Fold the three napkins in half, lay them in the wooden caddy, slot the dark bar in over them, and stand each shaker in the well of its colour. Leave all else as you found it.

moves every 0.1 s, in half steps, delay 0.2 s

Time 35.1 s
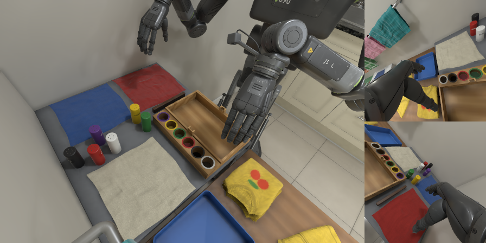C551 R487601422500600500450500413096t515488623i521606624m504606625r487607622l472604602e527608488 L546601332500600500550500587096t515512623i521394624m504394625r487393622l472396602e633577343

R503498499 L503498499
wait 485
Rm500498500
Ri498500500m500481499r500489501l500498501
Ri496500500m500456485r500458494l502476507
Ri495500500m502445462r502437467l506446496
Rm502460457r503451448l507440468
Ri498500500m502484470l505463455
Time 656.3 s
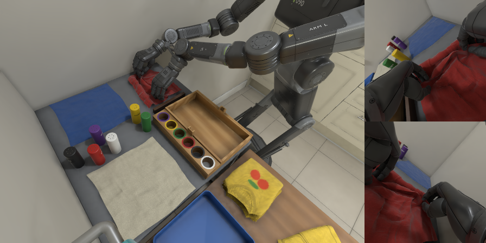C551 R465650438467590471432456442000t515549620i522559625m504557624r488554622l472556609e567606495 L490653410496600501577503564018t515467623i521435625m504433625r487439622l473437609e570577379

Lt500513501m500492500r500490500l500490500
Lt499514501m500494500r500494500l500494500
Lt499514501i500499500m500496500
Lt499515501i500499500m500496500r500498500l500498500
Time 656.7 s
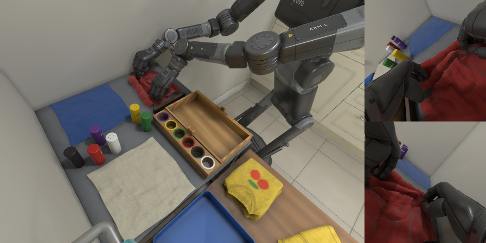C551 R465650438467590471432456442000t515549620i522559625m504557624r488554622l472556609e567606495 L490653410496600501577502564033t516474623i521426625m504426625r487426622l473424609e570577379

Lt500516501i500498500m500495500r500497500l500497500
Lt500516501i500497500m500498500r500497500l500497500
Lt500517500i500496500m500499500r500496500l500496500
Lt499515500
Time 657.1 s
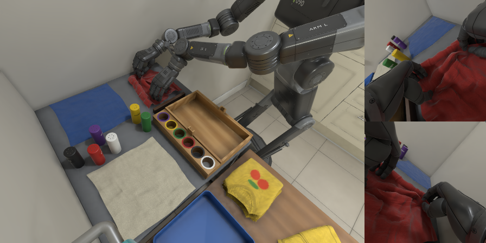C551 R465650438467590471432456442000t515549620i522559625m504557624r488554622l472556609e567606495 L490652410496600501577502564045t516482624i521424625m504421625r487423622l473421609e569577379

hold
Lt499512500i500497500m500497500r500497500l500497500
R503496499499500502500
R504496500 Lt499513500i500496500m500496500r500496500l500496500
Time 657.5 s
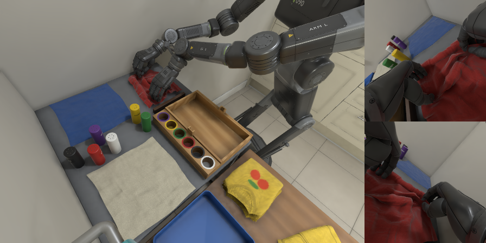C551 R465650437467590471432456442000t515549620i522559625m504557624r488554622l472556609e567606495 L490652410496600501577502564054t515490624i521420625m504420625r487420622l473417609e569577379

R504496500498500503500
R504494500497500505500 Lt500509499
R506494502 Lt500499500i500503500m500501500r500504500l500505500
R505492503498500503500 Lt501487500i500508500m500504500r500507500l500508500
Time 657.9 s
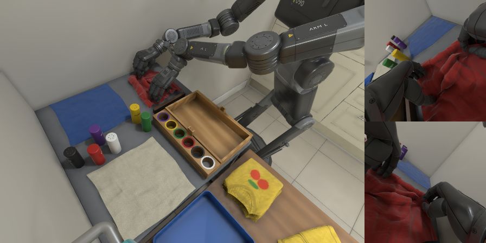C551 R465650438466589470432455442000t515549620i522559625m504557624r488554622l472556609e568606495 L490652410497600501577502564064t515496625i521416625m504416625r487416622l473413609e569577379

R504488500498500503500 Lt501477498i500512499m500506499
R503486499498500503500 L504504498t502475497i500511499m500506499
R503486499 L502504494499500502500t502482498m500506499r500505500l500504500
R503484499 Lt500510501i500488501m500494501r500493500l500495500
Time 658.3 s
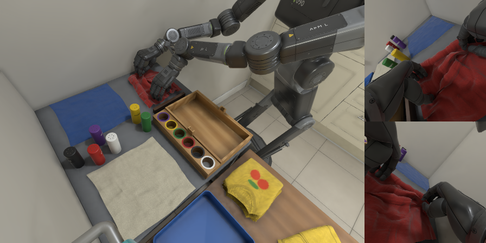C551 R466648438463588469433452443000t515549620i522559625m504557624r488554622l472556609e569606496 L491652411497600502577501564047t514486624i521426624m504421624r487422622l473421609e569577379

R503480499 Lt500517501
R503476499 Lt500519501
R504474500 Lt499518500l500496500
R506470502 Lt499517500
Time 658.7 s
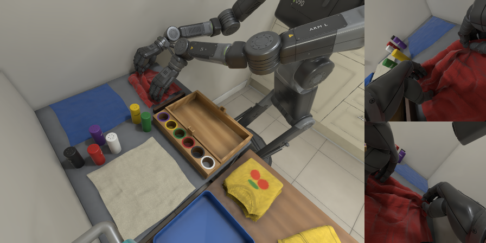C551 R466645438463588469434452443000t515549620i522559625m504557624r488554622l472556609e570606497 L490653410496600501577502564050t516482624i521418625m504417625r487417622l473416610e569577378

R506470502 Lt499516500
R503470499
R501472498
R501474498
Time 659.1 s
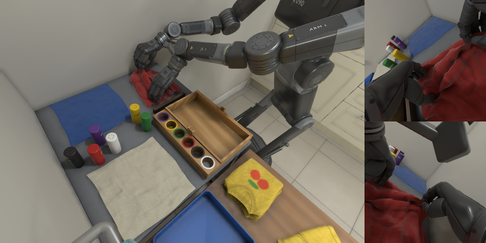C551 R466640439463587469434452443000t515549620i522559625m504557624r488554622l472556609e570606498 L490652410496600501577502564061t515493625i521416625m504416625r487416622l473413610e569577378

R503476499 Lt499507499
R503482499
Lt499506499
Lt499505499
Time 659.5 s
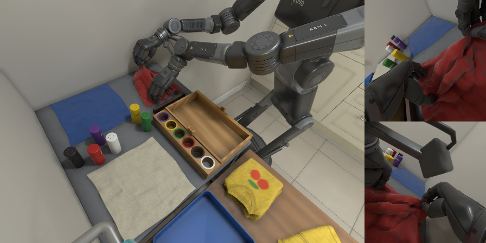C551 R466636439463588469434452443000t515549620i522559625m504557624r488554622l472556609e570606499 L490652410497600501577502564063t515494625i521416625m504416625r487416622l473413610e569577378

L506504502
Lt500504500
Lt500503500
hold
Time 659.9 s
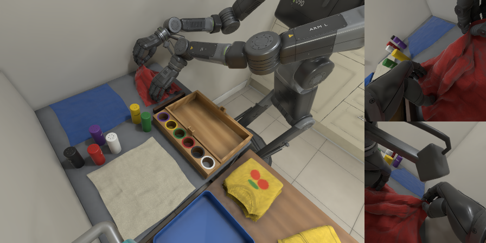C551 R466635439463588469434452443000t515549620i522559625m504557624r488554622l472556609e570606499 L490653410497600501577502564063t515494624i521416625m504416625r487416622l473413610e569577378

Lt500502500
hold
Lt500501500
Lt500501501
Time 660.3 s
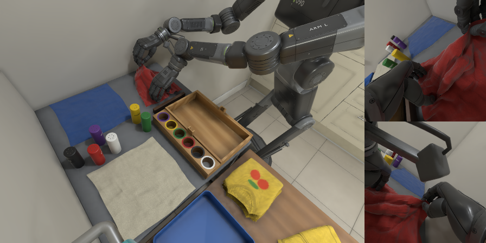C551 R466635439463588469434452443000t515549620i522559625m504557624r488554622l472556609e570606499 L490653410497600501577502564062t515493624i521416625m504416625r487416622l473413610e569577378

hold
Lt500500501
hold
hold
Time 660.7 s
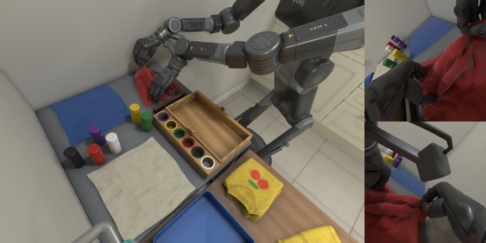C551 R466635439463588469434452443000t515549620i522559625m504557624r488554622l472556609e570606499 L490652410497600502577502564061t515492625i521416625m504416625r487416622l473413610e569577378

hold
Lt500500499
hold
Lt501499500
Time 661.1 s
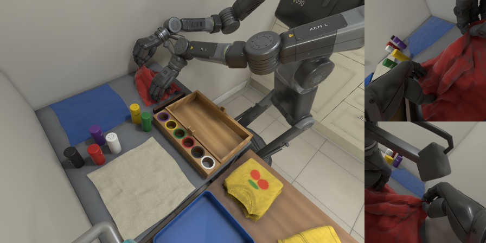C551 R466635439463588469434452443000t515549620i522559625m504557624r488554622l472556609e570606499 L490652410497600502577501564061t515492625i521416625m504416625r487416622l473413610e569577378

hold
hold
Lt501499500
Lt501498500
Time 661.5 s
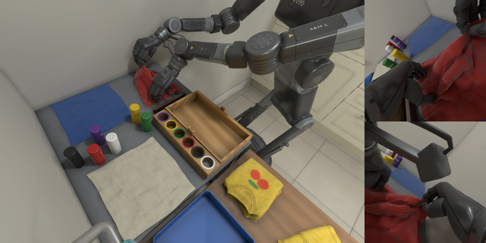C551 R466635439463588469434452443000t515549620i522559625m504557624r488554622l472556609e570606499 L490652410497600502577502564061t515492624i521416625m504416625r487416622l473413610e569577378

hold
hold
hold
hold
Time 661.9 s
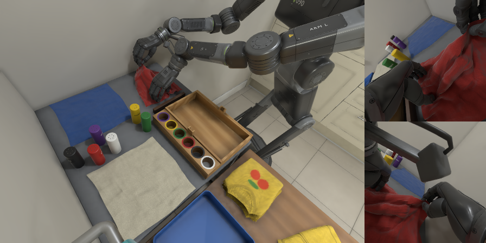C551 R466635439463588469434452443000t515549620i522559625m504557624r488554622l472556609e570606499 L490652410497600502577501564061t515492624i521416625m504416625r487416622l473413610e569577378

Lt501497500
hold
hold
hold
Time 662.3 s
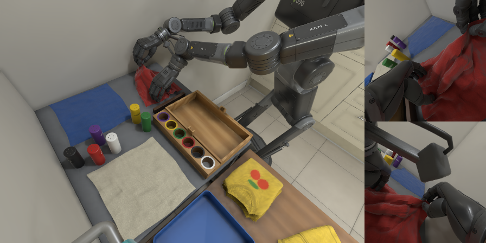C551 R466635439463588469434452443000t515549620i522559625m504557624r488554622l472556609e570606499 L490652410497600502577501564061t515492624i521416625m504415625r487416622l473413610e569577378

hold
hold
Lt502496500
hold
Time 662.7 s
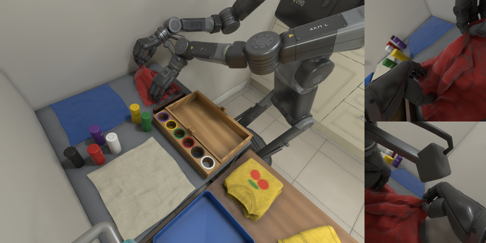C551 R466635439463588469434452443000t515549620i522559625m504557624r488554622l472556609e570606499 L490652410497600502577501564061t515492624i521416625m504415625r487416622l473413610e569577378

hold
Lt502496501
hold
hold
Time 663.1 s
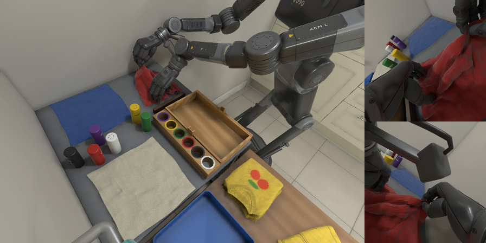C551 R466635439463588469434452443000t515549620i522559625m504557624r488554622l472556609e570606499 L490653410497600502577502564060t515491624i521416625m504415625r487416622l473413610e569577378

hold
Lt502496500
hold
hold
